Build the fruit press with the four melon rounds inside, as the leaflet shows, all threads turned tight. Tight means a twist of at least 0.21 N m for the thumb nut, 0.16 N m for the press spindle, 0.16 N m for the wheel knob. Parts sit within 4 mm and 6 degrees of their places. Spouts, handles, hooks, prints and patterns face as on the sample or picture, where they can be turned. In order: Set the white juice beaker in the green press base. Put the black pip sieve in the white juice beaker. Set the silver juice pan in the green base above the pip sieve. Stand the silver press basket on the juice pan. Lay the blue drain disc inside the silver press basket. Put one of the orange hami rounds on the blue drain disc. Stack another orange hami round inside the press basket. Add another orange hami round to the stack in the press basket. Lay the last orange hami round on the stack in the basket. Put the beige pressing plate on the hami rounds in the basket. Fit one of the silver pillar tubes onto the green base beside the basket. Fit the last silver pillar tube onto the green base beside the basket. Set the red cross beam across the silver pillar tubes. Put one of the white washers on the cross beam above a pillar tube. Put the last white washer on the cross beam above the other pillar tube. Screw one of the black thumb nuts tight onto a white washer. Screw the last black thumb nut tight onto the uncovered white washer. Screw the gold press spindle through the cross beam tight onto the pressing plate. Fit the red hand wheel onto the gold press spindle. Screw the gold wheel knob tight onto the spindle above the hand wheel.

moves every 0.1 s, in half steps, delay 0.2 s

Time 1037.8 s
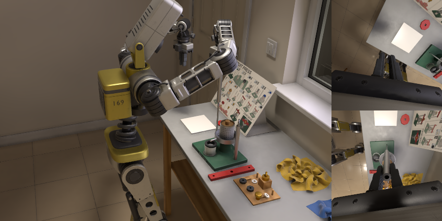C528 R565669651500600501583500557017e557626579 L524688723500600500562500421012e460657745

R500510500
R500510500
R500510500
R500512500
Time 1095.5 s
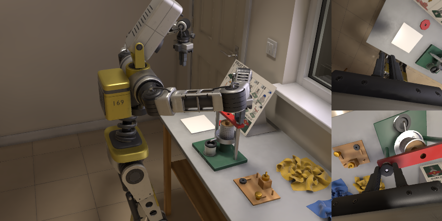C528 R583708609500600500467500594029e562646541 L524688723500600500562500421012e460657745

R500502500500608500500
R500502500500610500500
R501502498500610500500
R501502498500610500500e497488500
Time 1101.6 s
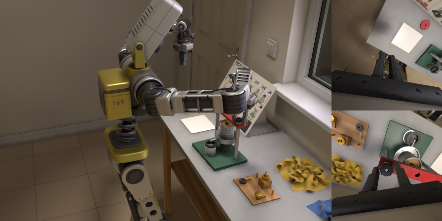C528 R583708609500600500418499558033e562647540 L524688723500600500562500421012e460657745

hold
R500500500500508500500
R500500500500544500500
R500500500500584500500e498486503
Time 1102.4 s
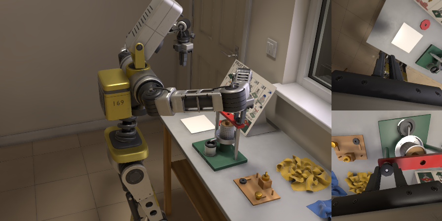C528 R583708609500600500468500595029e561645541 L524688723500600500562500421012e460657745

R500500500499606502500e499490504
R501500498500606500500
R501500498500606500500
R501500498499606502500e498486503
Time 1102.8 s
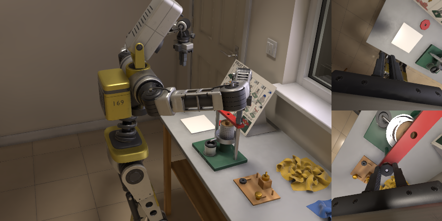C528 R583708610500600500546500589029e561644541 L524688723500600500562500421012e460657745

R500500497499606502500
R500500497499606502500
R500500497499606502500
R500500497500606503500e498488503
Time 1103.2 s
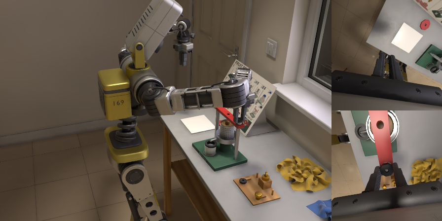C528 R583709610500600500598500519029e561641542 L524688723500600500562500421012e460657745

R500500497500606503500
R500500497500606503500
R497500498502606501500
R497500498502606501500e496486502
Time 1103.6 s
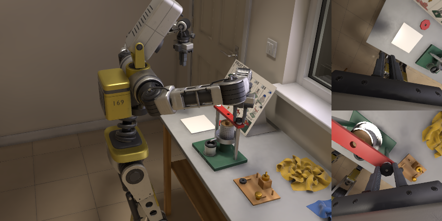C528 R583709610500600500587500451029e560639543 L524688723500600500562500421012e460657745

R497500498500606503500
R497500498502606501500
R497500498502606501500
R497500498502606501500e495484506
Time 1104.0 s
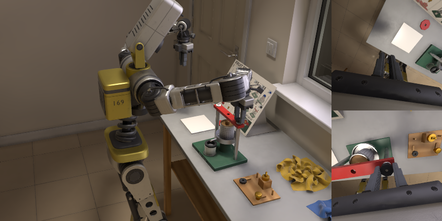C528 R583709610500600500516500401029e560636543 L524688723500600500562500421012e460657745

R497500500502606501500
R497500500502606501500
R497500500502606501500
R497500500502606501500e494480508
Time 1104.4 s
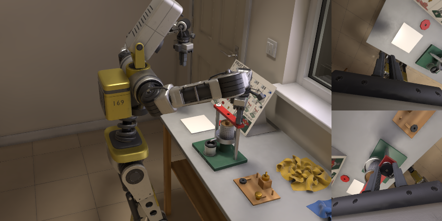C528 R583709609500600500440500420029e559633545 L524688723500600500562500421012e460657745

R497500500500604500500
R497500500500598500510
R497500500502562501509
hold
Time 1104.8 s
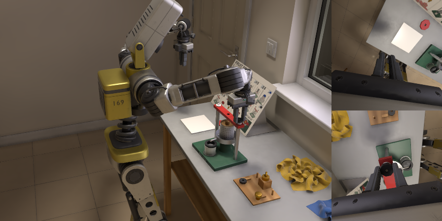C528 R583709609500600500403500477029e558629546 L524688723500600500562500421012e460657745

hold
R502500501500492500500
R502500501500456500500
R500500500500416500500
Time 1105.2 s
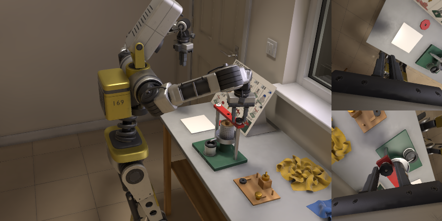C528 R583709609500600500400500494038e557629546 L524688723500600500562500421012e460657745

R501500498500398500500
R501500498500394500500
R500500500501394498500e504512495
R500500500501394498500
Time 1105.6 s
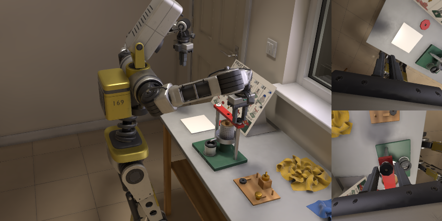C528 R583709609499600500422500437038e559633545 L524688723500600500562500421012e460657745

R500500500500394500500
R500500500500394500500
R500500500500394500500
R500500500500394500500e502510497
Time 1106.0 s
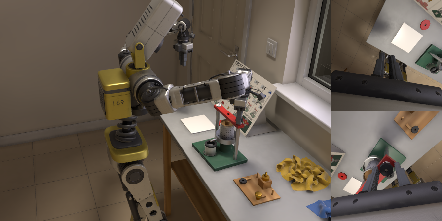C528 R583709609499600500492500400038e560636543 L524688723500600500562500421012e460657745

R500502500500394500500
R500500500501394498500
R500500500501394498500
R500500500500396500500e501506498
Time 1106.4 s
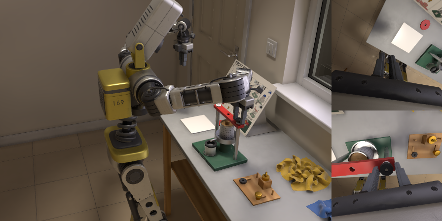C528 R583709609500600500566500425038e560639542 L524688723500600500562500421012e460657745

R500500500500396500500
R499500502500394500500
R500500500500394500500
R500500500500394500500e501508498
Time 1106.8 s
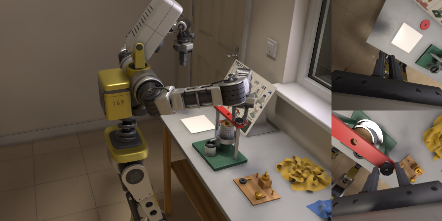C528 R583709609500600500600500495038e561641542 L524688723500600500562500421012e460657745

R500500500500394500500
R500500500500394500500
R501500498500394500500
R500500500500394500500e501504498
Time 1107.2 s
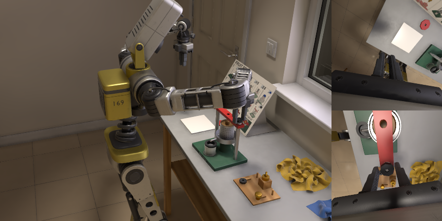C528 R583709609500600500573500569038e561644541 L524688723500600500562500421012e460658745

R500500500500394500500
R499500502500394500500
R500502500500394500500
R500500500500394500500e500502500
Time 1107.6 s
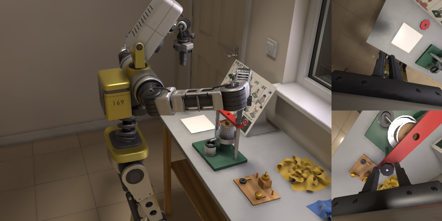C528 R583709609500600500501500600038e562646541 L524688723500600500562500421012e460657745

R500500500500394500500
R500500500500402500500
R500500500500440500500
R500500500500478500500
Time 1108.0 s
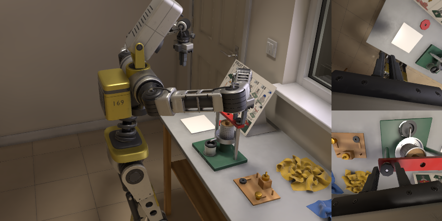C528 R583709609500600500429500571038e562647541 L524688723500600500562500421012e460657745

hold
hold
R500500500500502500462
hold
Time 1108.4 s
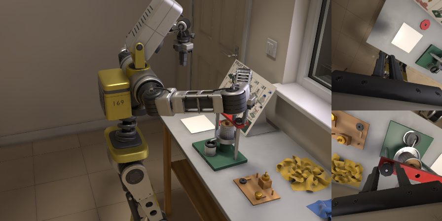C528 R583709609500600500417500556038e562647541 L524688723500600500562500421012e460657745

hold
hold
R500500500500506500500
R500500500500544500500
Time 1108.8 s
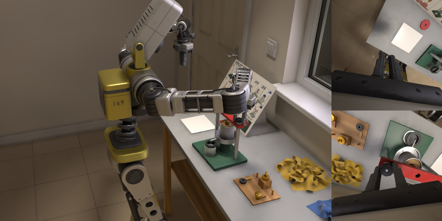C528 R583709609500600500418500557029e562647541 L524688723500600500562500421012e460657745

R500500500500584500500
R500500500500602500500e499490502
R500500500500606500500
R500500500500606500500
